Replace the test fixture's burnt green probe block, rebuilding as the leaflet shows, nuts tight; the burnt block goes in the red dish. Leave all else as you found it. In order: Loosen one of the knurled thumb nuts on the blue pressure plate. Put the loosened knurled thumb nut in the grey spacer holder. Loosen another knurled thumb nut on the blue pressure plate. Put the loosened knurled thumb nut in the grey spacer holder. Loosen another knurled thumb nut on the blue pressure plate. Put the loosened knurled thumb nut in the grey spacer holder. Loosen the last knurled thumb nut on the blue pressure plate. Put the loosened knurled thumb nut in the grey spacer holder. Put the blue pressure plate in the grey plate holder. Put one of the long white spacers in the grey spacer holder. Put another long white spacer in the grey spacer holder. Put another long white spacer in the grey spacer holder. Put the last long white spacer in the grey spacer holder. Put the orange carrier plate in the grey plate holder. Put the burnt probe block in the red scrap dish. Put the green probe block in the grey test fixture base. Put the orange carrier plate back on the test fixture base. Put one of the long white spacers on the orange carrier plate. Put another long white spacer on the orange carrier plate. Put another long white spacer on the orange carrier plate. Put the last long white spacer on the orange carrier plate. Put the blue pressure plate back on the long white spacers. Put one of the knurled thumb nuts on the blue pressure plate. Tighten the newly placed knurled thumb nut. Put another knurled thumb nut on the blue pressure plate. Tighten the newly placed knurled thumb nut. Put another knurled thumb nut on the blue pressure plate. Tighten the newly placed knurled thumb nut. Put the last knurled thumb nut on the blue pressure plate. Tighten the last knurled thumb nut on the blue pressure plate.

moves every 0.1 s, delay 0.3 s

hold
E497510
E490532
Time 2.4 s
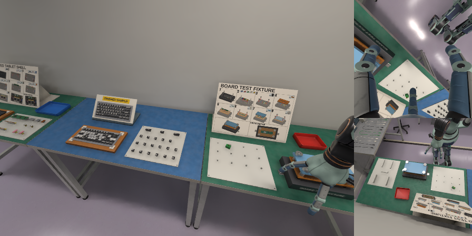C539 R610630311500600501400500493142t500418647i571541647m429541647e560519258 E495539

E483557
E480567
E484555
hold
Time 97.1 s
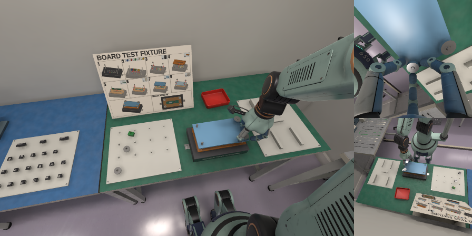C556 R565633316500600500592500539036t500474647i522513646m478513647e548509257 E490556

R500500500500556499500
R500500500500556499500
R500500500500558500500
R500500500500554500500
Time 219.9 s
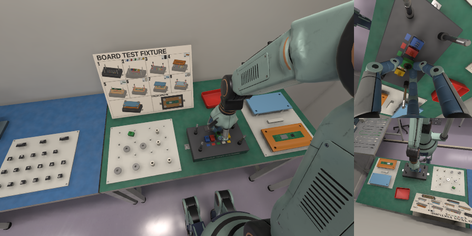C556 R541641326500600500484500599016t500467648i507504646m494504646e545513269 E490556

R503474530500479500500
R505485548500468500500
R506496559500462500500
R506501565500458500500
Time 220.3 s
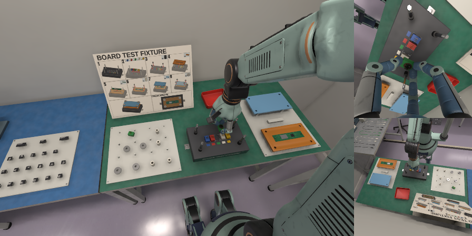C556 R541627331500600500473500596016t500467648i507504646m494504646e546511264 E490556

R507502564500458500500
R507508564501458501500
R506517560501458501500
R505533549501458500500
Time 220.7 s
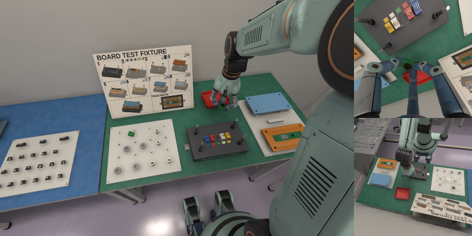C556 R544625356500600499424501566016t500467648i507504646m494504646e546520284 E490556

R503546536501459500500
R502546520501465500500
R501537508502474500500
R500522502502485501500
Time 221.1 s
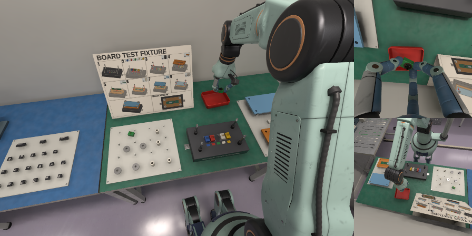C556 R547635379500600499400500508016t500467648i507504646m494504646e547537304 E490556

hold
hold
hold
R500505499500501499500
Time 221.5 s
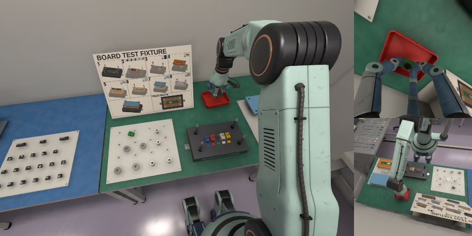C556 R547648383500600499403500475016t500467648i507504646m494504646e547542308 E490556

R501511499500502499500
R501512499500502500500
R501511500
R500510500
